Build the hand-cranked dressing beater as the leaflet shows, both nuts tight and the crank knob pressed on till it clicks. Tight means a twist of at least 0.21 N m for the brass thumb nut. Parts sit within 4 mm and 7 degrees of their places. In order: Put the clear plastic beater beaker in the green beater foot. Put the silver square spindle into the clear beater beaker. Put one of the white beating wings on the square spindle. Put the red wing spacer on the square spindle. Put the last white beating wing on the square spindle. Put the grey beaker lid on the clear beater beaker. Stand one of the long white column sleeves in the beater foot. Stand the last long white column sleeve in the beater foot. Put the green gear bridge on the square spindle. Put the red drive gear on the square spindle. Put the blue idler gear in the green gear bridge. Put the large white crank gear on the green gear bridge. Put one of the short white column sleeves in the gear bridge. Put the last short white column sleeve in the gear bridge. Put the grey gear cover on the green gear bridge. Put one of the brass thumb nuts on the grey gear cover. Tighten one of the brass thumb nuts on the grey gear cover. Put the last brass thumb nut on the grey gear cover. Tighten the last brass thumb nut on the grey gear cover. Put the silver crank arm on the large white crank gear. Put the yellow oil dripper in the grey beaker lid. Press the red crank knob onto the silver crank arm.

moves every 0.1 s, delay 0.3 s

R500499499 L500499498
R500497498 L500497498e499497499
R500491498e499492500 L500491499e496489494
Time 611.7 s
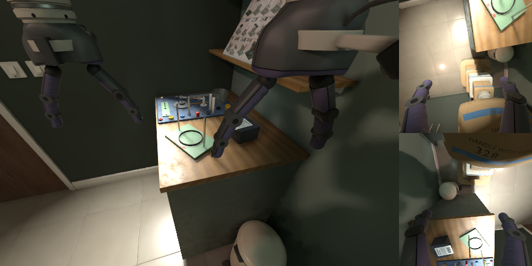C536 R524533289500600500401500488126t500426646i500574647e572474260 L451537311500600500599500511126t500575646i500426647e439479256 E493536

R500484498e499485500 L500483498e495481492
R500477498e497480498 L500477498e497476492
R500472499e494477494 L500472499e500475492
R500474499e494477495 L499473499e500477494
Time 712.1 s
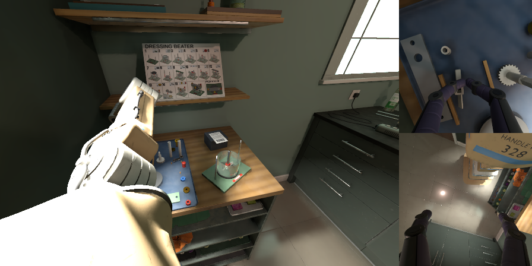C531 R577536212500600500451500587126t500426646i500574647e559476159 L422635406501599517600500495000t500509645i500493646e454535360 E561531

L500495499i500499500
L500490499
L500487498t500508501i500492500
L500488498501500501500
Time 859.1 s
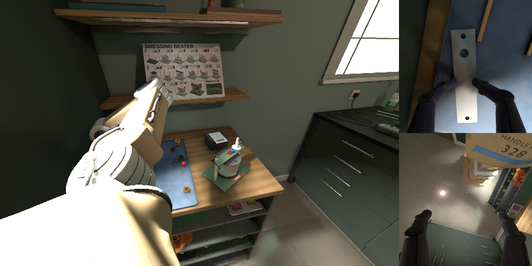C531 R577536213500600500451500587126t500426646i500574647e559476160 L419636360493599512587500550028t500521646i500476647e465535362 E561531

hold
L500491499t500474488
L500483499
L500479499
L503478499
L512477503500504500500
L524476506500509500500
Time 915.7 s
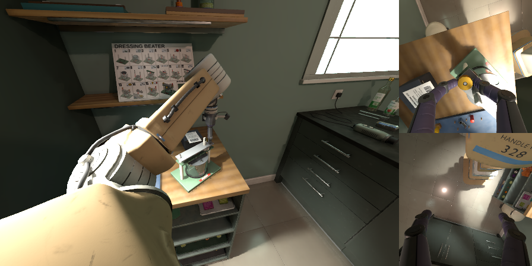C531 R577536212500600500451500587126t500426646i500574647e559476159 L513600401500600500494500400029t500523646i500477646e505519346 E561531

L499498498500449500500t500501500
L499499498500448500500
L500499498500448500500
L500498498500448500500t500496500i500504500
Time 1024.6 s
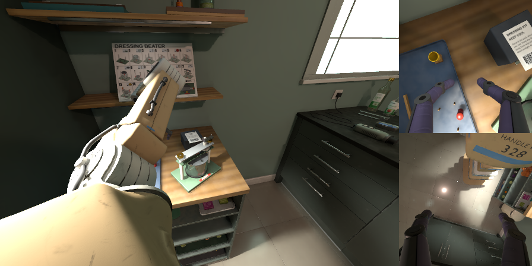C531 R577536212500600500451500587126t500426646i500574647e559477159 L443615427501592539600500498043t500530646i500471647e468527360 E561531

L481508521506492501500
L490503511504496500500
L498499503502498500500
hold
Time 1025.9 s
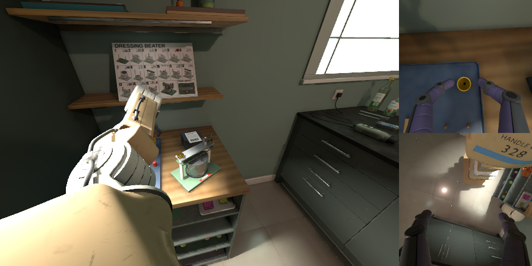C531 R577536212500600500451500587126t500426646i500574647e559476160 L427623444489587548598500521043t500530646i500471647e456541361 E561531

L498516496
L499512497
L499506497
hold
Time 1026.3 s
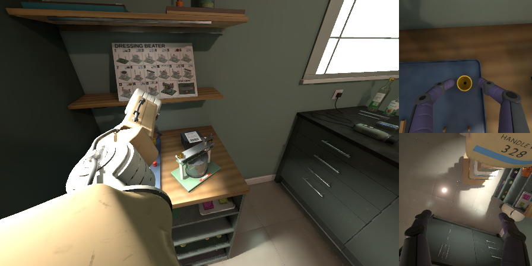C531 R577536212500600500451500587126t500426646i500574647e559476160 L427629444489587549598500521043t500530646i500471647e455544361 E561531

hold
Lt500496500i500505500
hold
L500498498t500496500i500505500
Lt500496500i500505500
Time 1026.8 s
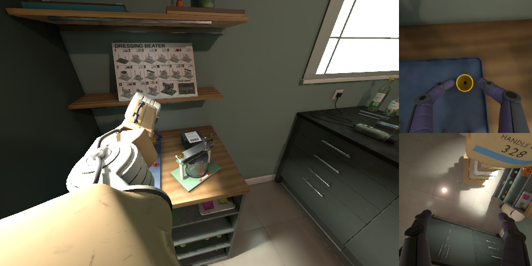C531 R577536212500600500451500587126t500426646i500574647e559476160 L427631443489587549598500521042t500530646i500471647e454546361 E561531

Lt500496500i500505500
Lt500496500i500505500
Lt500501500i500501500
Lt500497499i500506498
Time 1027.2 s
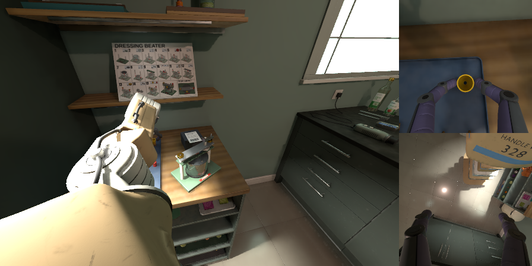C531 R577536212500600500451500587126t500426646i500574647e559476160 L427631443489587548598500521030t500524646i500477647e454546361 E561531

Lt500493498i500512496
Lt500490497i500515495
hold
Lt500490497i500515495
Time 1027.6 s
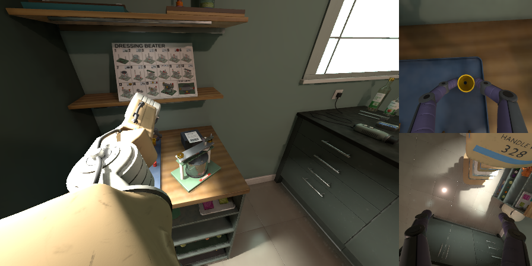C531 R577536212500600500451500587126t500426646i500574647e559476160 L427631443489587548598500521028t500524646i500479646e454546361 E561531

hold
Lt500490497
Li500516495
L500496498t500490497
L502487497
L505476493
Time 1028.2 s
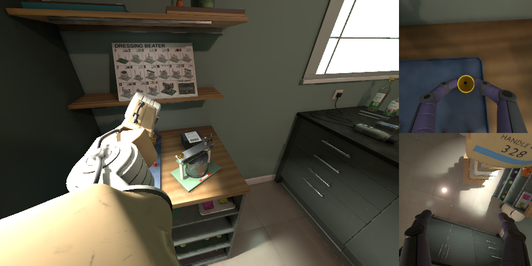C531 R577536212500600500451500587126t500426646i500574647e559476160 L427631443489587548598500521026t500523645i500480646e454546361 E561531

L516470483500497500500
L526467471500493500500e548453497
L534466463500490500500e555452490
L536468460500489500500e554458483
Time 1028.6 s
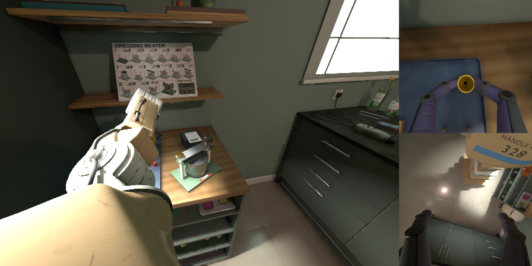C531 R577536212500600500451500587126t500426646i500574647e559476159 L428625442489587549598500521026t500523645i500480646e462536362 E561531

L537471461499489500500e551464477
L539472461499489500500e549468472
L541473461499489501500e548472467
L541474461499489501500e544475463
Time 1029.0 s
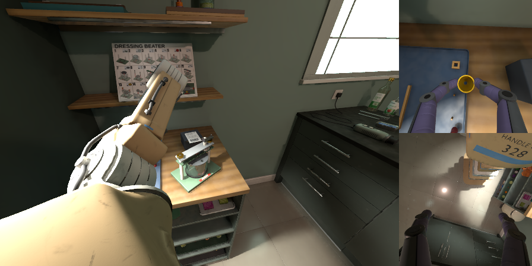C531 R577536212500600500451500587126t500426646i500574647e559476160 L443611427483586548594499535026t500523645i500480646e485517355 E561531

L543474461499488500500
L544474462498487500500
L543476463498487500500
L545478463499487500500
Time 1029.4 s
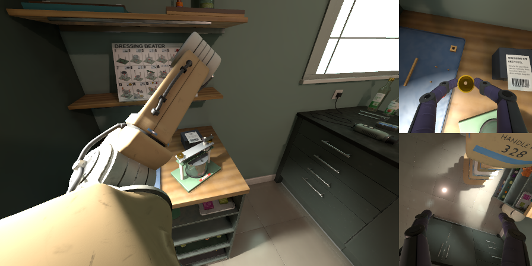C531 R577536212500600500451500587126t500426646i500574647e559476160 L460600410475586545587499550026t500523645i500480646e505505338 E561531

L547481463499487500500e524493454
L547485464499486500500e518495459
L549495465499485500500e517502467
L548507468499486500500e516509477
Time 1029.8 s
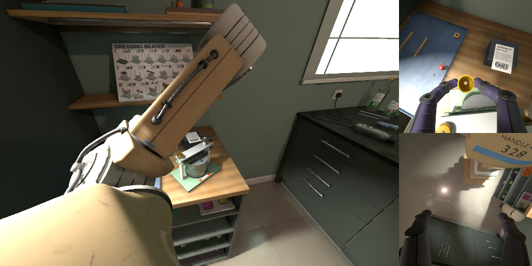C531 R577536213500600500451500587126t500426646i500574647e559476160 L479590395468586539576499565026t500523645i500480646e517500317 E561531

L538524475498489501500e515516492
L523537485499492500500
L511535493
L504526497499499499500
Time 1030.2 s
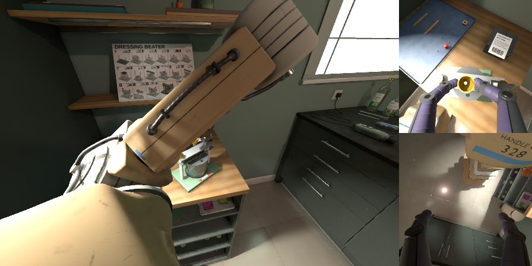C531 R577536213500600500451500587126t500426646i500574647e559476160 L500590381460586531561499579026t500523645i500480646e524503307 E561531

L500513498
L499503498500500500500
hold
hold
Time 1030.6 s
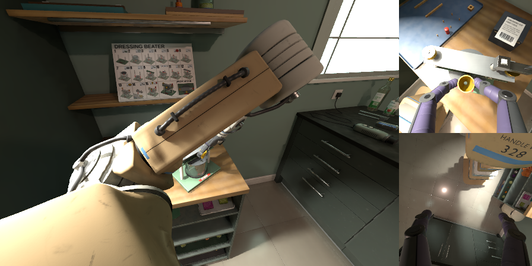C531 R577536213500600500451500587126t500426646i500574647e559476160 L504604378458587528556500583026t500523645i500480646e527509309 E561531

hold
hold
L499499500
hold
